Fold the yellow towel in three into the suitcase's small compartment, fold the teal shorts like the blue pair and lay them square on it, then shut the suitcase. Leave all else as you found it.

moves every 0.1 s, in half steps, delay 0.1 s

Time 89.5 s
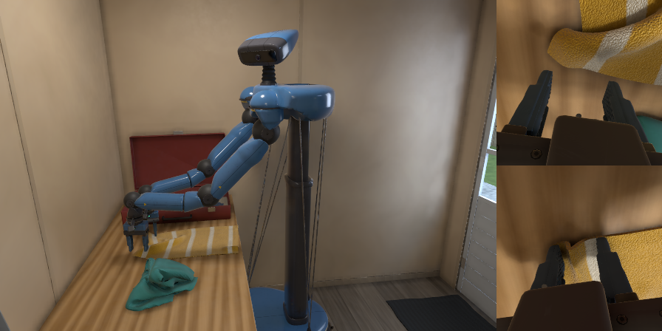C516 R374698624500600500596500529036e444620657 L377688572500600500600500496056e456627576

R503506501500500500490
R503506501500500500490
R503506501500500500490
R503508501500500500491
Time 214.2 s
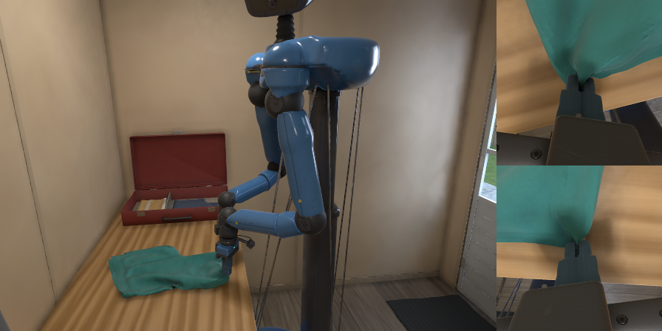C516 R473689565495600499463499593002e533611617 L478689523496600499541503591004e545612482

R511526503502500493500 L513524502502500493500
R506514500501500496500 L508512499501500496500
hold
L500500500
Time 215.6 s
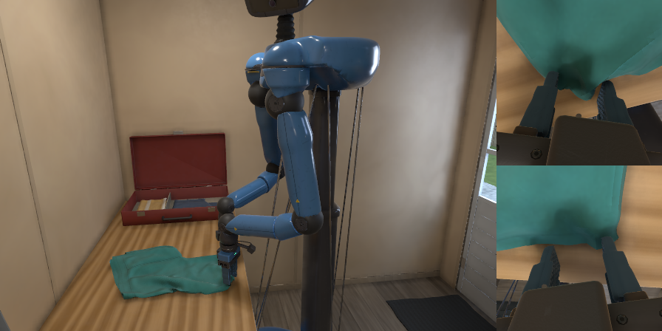C516 R475694565500600500463500593047e532611616 L480694524500600499541501591047e544612483

hold
R500500500
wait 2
R501484502500498500540 L499484498500502500540
R501464504500496500540 L501466496500504500540
R501444508500492500540 L501448491500506500540
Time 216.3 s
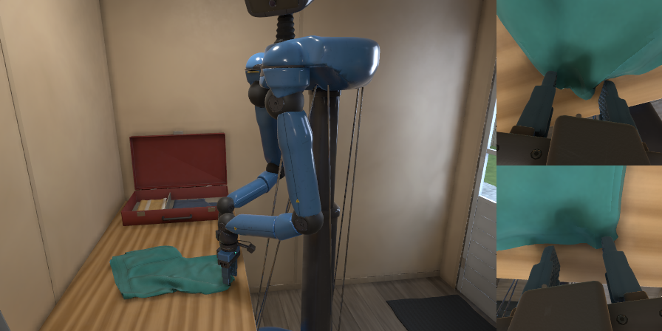C516 R475691565500600500462500593047e533611617 L480691523500600499542501591047e545612482

R498432513500490500540 L502436487502508499540
R495434518500484500533 L499434484502512499534
R487442519501478502500 L494440481500518500500
R474450523502474499500 L482448472498522501500
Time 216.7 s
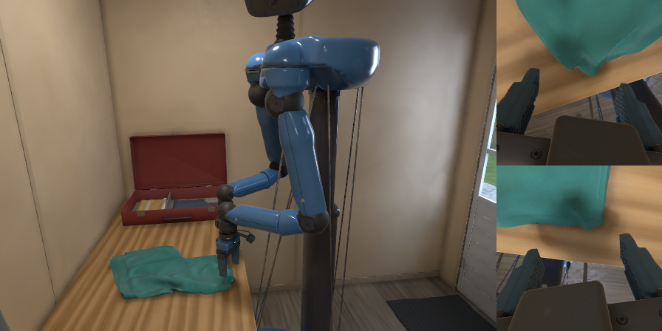C516 R474677569500600499453500588087e537610618 L480677520500600501549500587087e550611482

R462454525502470499500 L467454464500524500500
R448458528500468500500 L453456459499524498500
R438460529500468500500 L445458453497526499500
R431464527502468499500 L435462450498526501500
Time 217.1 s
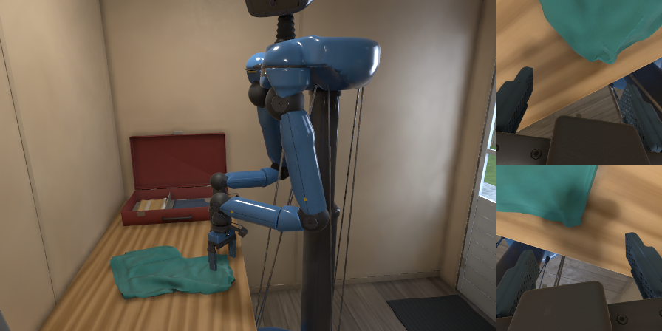C516 R465667574500600499434501575094e535612610 L472667512500600500564500577094e546612488

R427468526503468501500 L430466447500524500500
R423470527501468502500 L428470448500524500500
R422472526500468500500 L427472452498526501500
R425474522502468499500 L429474458498526501500
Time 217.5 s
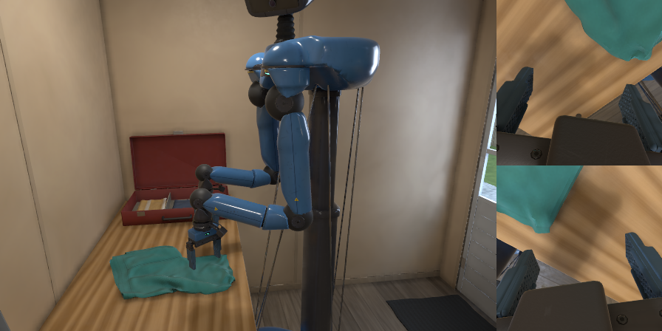C516 R448660580500600499417500556094e522614603 L456659500500600501578499563094e533614493

R428476519503468501500 L431478464498526501500
R428480517501468502500 L432480466498526501500
R428480517500470500500 L432480467500524500500
R427480515500470500500 L431482468500524500500
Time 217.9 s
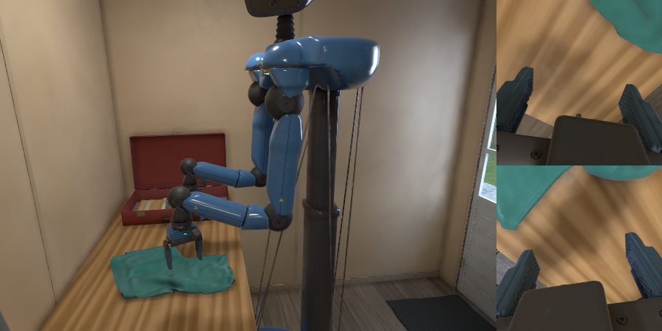C516 R432655585500600500406500534094e506614599 L441655492500600500589500546094e516614493

R424482512501468502500 L431484468500526500500
R421484509501468502500 L428484467500526500500
R421486509500470500500 L429486469499524503500
R422488507500470500500 L429488471499522503500
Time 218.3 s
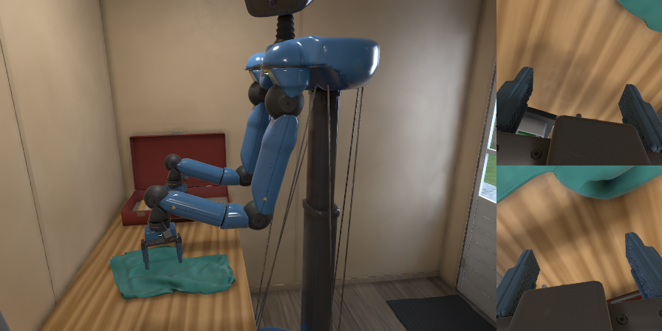C516 R414651587500600499401500510094e489611598 L425651484501600500596499527094e500610491

R426490505501472502500 L435490475500522500500
R442494504501478502500 L449494481500518500500
R463496504501486502500 L465498488499512503500
R482496502501494502500 L484498495
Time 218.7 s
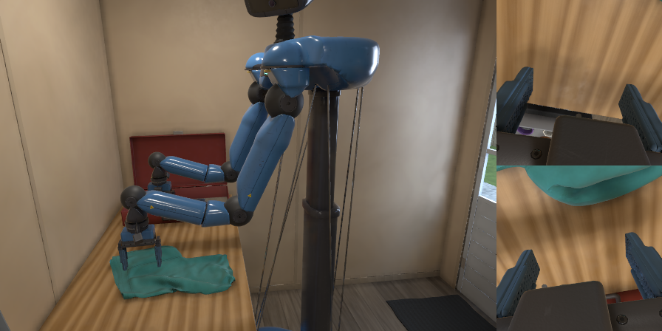C516 R400650589500600500400500491094e477606597 L412650479501600500599499512094e489606489

L497496499
R502498499500500500500 L502498499500500500500
hold
hold
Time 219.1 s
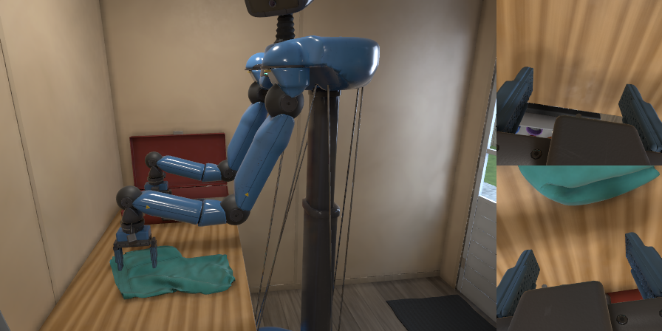C516 R398649589500600500401500489094e476606597 L410649479500600500599500511094e488605489

hold
hold
R494498487500496500464 L497498509500498500464
R485496473500492500500 L490498520500494500500
